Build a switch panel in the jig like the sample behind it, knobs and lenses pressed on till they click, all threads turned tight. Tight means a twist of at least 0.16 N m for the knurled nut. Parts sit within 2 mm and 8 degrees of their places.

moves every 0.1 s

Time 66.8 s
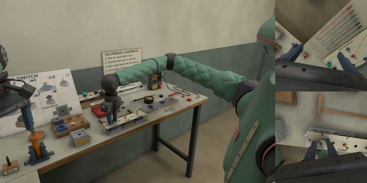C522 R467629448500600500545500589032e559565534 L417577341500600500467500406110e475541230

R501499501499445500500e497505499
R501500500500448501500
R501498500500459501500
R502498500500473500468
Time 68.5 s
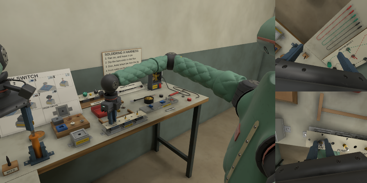C522 R467629448500600500561500579022e560565534 L417577341500600500467500406110e475541230

R501499500500556500500e496500498
R501499501500555500500
R501499501500555500500e497497498
R501499501500555500500
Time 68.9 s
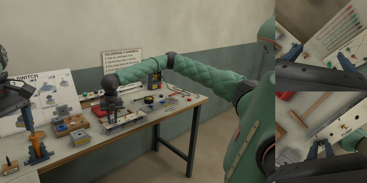C522 R467629448500600500600500510022e560564534 L417577341500600500467500406110e475541230

R501499500500555500500e496496497
R501499500500556500500
R501499501500555500500
R501499501500556500500e496500498
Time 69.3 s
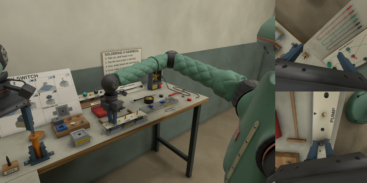C522 R467629448500600499575499434022e560562534 L417577341500600500467500406110e475541230

R501499501500555500500
R501499500500556500500e496495497
R501499500500557500500
R501499500500555500500
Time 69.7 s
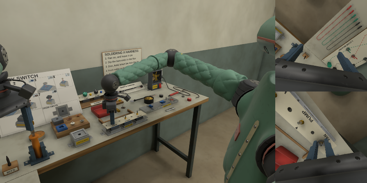C522 R467629448500600500502500400022e560559533 L417577341500600500467500406110e475541230

R501499500500556500500e495499497
R502499501500556500500
R502499501500555500500e496496497
R501499500500555500500
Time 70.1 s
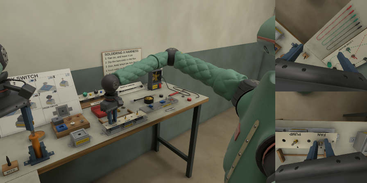C522 R467629448500600500428500431022e560558533 L417577341500600500467500406110e475541230

R501499500500556500500e495495496
R501499500500555500500
R501499500500557500500e495496496
R501499500500554500500
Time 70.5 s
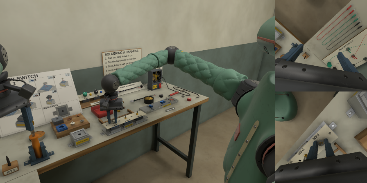C522 R467629448500600500400500505022e560555532 L417577341500600500467500406110e475541230

R501499500500541500500
R501499501499526500510e496501498
R501499501499512500500
R501499500500504500500
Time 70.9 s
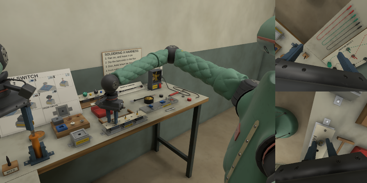C522 R467629448500600500407500537030e560554532 L417577341500600500467500406110e475541230

R501499500
R501499500500496500500
R501498501500477500500
R502498501500456500500e496507499
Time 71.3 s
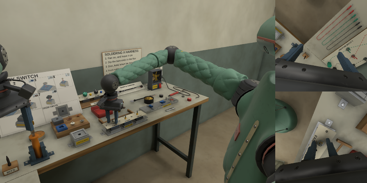C522 R467629448500600500401500516032e560554532 L417577341500600500467500406110e475541230

R502499500500447501500
R501499500500445501500e495509499
R501499500500445500500
R501498500500444500500e495508499
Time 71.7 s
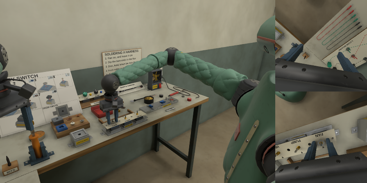C522 R467629448500600500415500447032e560557533 L417577341500600500467500406110e475541230

R501499500500445500500
R501498500500445500500e495506498
R501499501500445500500
R501499501500444500500e496507499
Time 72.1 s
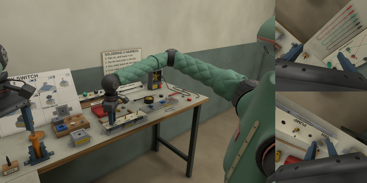C522 R467629448500600500479500402032e560559533 L417577341500600500467500406110e475541230

R501499500500444500500
R501499500500446500500e495505498
R501499500500444500500
R501498500500445500500
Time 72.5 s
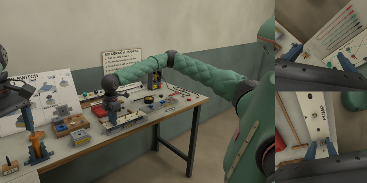C522 R467629448500600500567500425032e560561533 L417577341500600500467500406110e475541230

R502499501500445500500e496507499
R501499501500445500500
R501498500500444501500e497505499
R501499500500444501500
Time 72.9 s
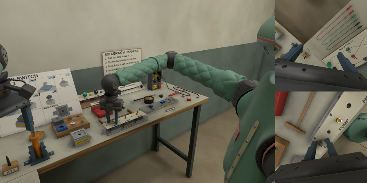C522 R467629448500600500600500497032e560563534 L417578341500600500467500406110e475541230

R501499500500444500500e496507499
R501499500500445500500
R501499500500444500500e496506499
R502499501500444500500
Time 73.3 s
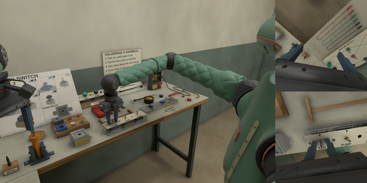C522 R467629448500600500570500571032e560565534 L417577341500600500467500406110e475541230

R501498501500444500500e495506498
R501499500500445500500
R501499500500445500500e495506498
R502499500500447500500
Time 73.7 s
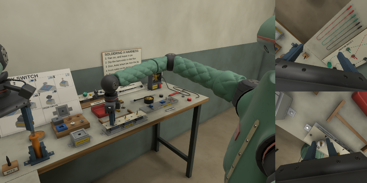C522 R467629448501600500497500600032e559566534 L417577341500600500467500406110e475541230

R501498500500460501500e498502499
R501499500499473501468
R501498501500486500500
R501498501500494500500
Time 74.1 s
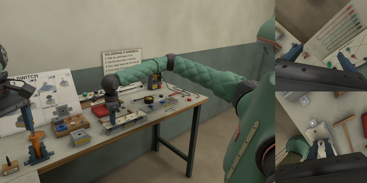C522 R467629448500600500462500592022e560567534 L417577341500600500467500406110e475542230

R501498500500498500500
hold
hold
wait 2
R501498500500523500500
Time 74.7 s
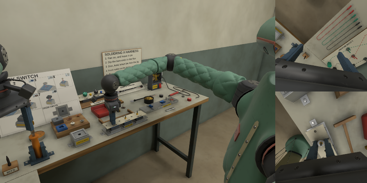C522 R467629448500600500461500592022e560567534 L417577341500600500467500406110e475542230

R501499500500546500500e496500498
R501499501500554500500
R501498501500556500500e496499498
R501499501500555500500
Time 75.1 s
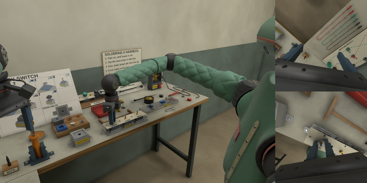C522 R467629448500600500533500595022e560566534 L417577341500600500467500406110e475541230

R501499500500556500500e496496497
R502499500500556500500
R501498500500556500500
R501498501500556500500e495499497
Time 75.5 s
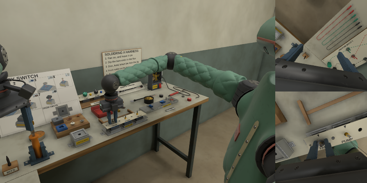C522 R467629448500600500592500539022e560564534 L417577341500600500467500406110e475541230

R501499501500555500500
R501498500500555500500e495498497
R501499500500557500500
R501498500500556500500e496496497
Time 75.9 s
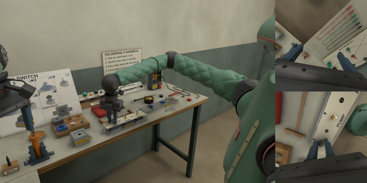C522 R467629448500600500591500459022e560563534 L417577341500600500467500406110e475541230

R501499501500555500500
R501498501500555500500e496496497
R501498501500556500500
R501498500500556500500e495498497
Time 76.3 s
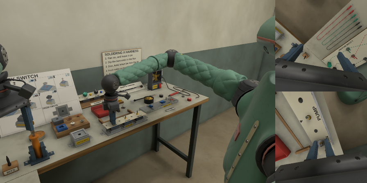C522 R467629448500600500532500405022e560560533 L417577341500600500467500406110e475541230

R501499500500555500500
R501498500500555500500e496496497
R501499500500557500500
R501498500500557500500e496496497
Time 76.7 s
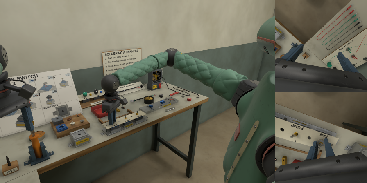C522 R467629448500600500453500412022e560558533 L417577341500600500467500406110e475541230

R501498501500556500500
R501498501500556500500e496496497
R501499501500556500500
R501498500500556500500e496496497
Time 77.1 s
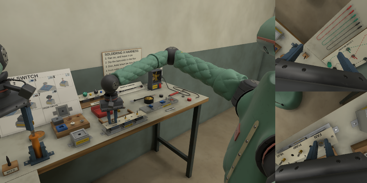C522 R467629448500600500403500475022e560556532 L417577341500600500467500406110e475541230

R501498500500553500500
R501498500500540500500
R501499501500527500510
R501499501500513500500
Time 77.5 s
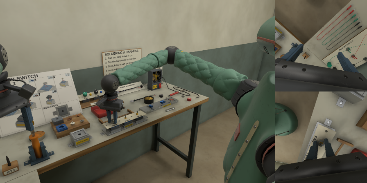C522 R467629448500600499405501531022e560555532 L417577341500600500467500406110e475541230

hold
hold
R501499500500496501500
R501499500500477501500e496501498
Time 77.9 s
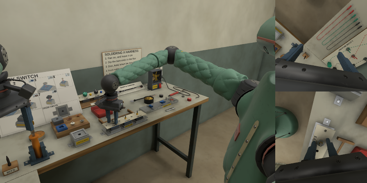C522 R467629448500600499407500536032e560555532 L417577341500600500467500406110e475541230

R502499500500457500500
R502498500500447500500
R501499501500446500500e495509499
R500498501500445501500
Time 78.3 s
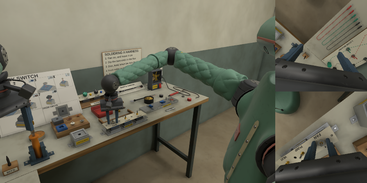C522 R467629448500600500406500467032e560556533 L417577341500600500467500406110e475541230

R501499500500444501500e496506499
R502499500500444500500
R501498500500444500500
R501499500500444500500e495509499
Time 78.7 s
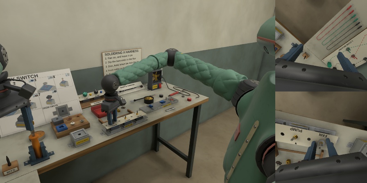C522 R467629448500600500461500408032e560559533 L417577341500600500467500406110e475541230

R501499500500445500500
R501499500500446500500e495505498
R501499501500445500500
R501498500500445501500e496507499
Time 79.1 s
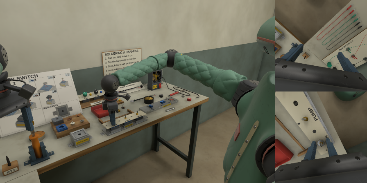C522 R467629448500600500541500409032e560561533 L417577341500600500467500406110e475541230

R502499500500445501500
R502499501500445500500e496507499
R501499501500445500500
R500498500500444500500e495505498
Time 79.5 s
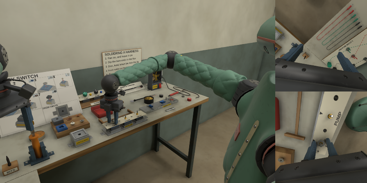C522 R467629448500600500594500467032e560563534 L417577341500600500467500406110e475541230

R501499500500445500500
R501498500500444501500e495507498
R502499500500444501500
R502498501500445500500e496504498
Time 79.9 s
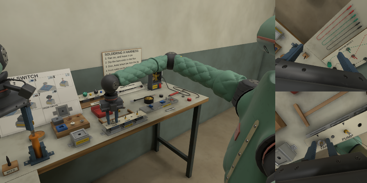C522 R467629448500600500588500547032e560565534 L417577341500600500467500406110e475541230

R501499501500445500500
R500498500500444500500e495506498
R501499500500445500500
R502499500500444500500e496506499
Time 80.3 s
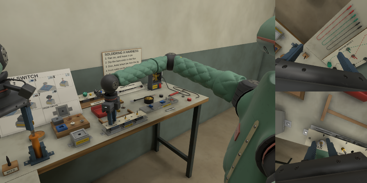C522 R467629448500600500527500596032e559566534 L417577341500600500467500406110e475541230

R502500500500447500500
R501498500500459501500e496504498
R501499501499474500468
R501498501499486500500
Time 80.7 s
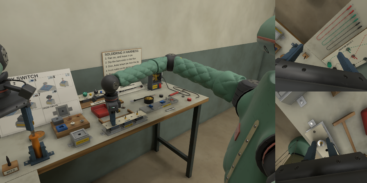C522 R467629448500600500467500594032e560567534 L417578341500600500467500406110e475541230

R501498500500494500500
R501499500
hold
hold
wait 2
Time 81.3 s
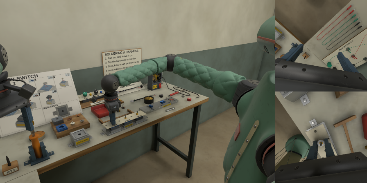C522 R467629448500600500462500592022e559567534 L417577341500600500467500406110e475541230

R501499500500523500500e497498498
R501499500500545500500 Le497500505
R501499500500555500500
R501499501500556500500
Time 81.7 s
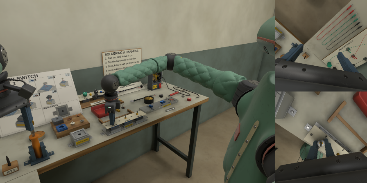C522 R467629448500600500513500599022e560565534 L417577341500600500467500406110e476541230

R501499501500556500500e496502498
R501499501500556500500
R501499501500555500500e497497498
R501499501500556500500
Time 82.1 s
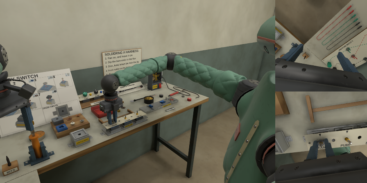C522 R467629448500600499582500558022e560565534 L417577341500600500467500406110e476541230

R501499501501556500500
R501499501501555500500e495499497
R501499501500555500500
R501499501500556500500e496496497
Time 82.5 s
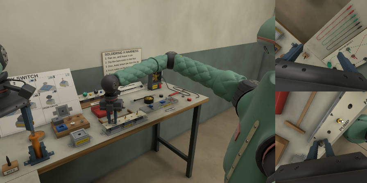C522 R467629448500600500598500480022e560563534 L417577341500600500467500406110e476541230

R501499501500557500500
R502499501500556500500e496497497
R502499501500556500500
R501499500500556500500e495498497
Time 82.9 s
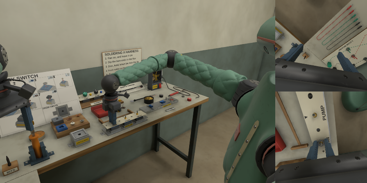C522 R467629448500600500551500414022e560561533 L417577341500600500467500406110e476541230

R501499500500555500500
R501499500500556500500e495498497
R501499500500556500500
R501499500500557500500e496496497
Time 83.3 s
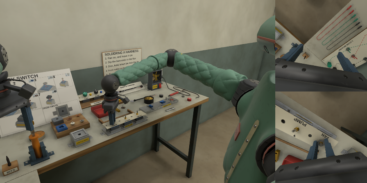C522 R467629448500600500472500404022e560559533 L417577341500600500467500406110e476541230

R501499501500557500500
R501499501500555500500e496496497
R501499501500556500500
R501499500500556500500e496495497
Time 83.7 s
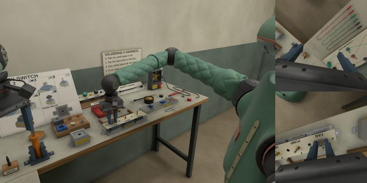C522 R467629448500600500410500456022e560557533 L417577341500600500467500406110e476541230

R501499500500555500500
R501499500500553500500
R501499500500541500500e496500498
R501499500500526500510
